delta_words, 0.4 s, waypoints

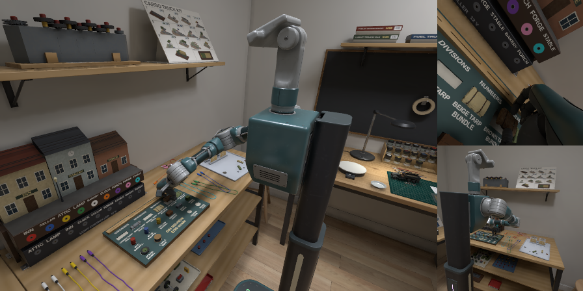R -221 644 827, 14 96 22, -85 0 53, 14, tips 18 27 107, 18 66 108, 6 44 64, -10 43 57, -22 42 52. Base. Camera 680, 1 40 91, 100 -2 0

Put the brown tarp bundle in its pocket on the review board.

R right 1 down 1 away 1 close 14t499504498i501495498m500500500r500500500l500500500 B500500500
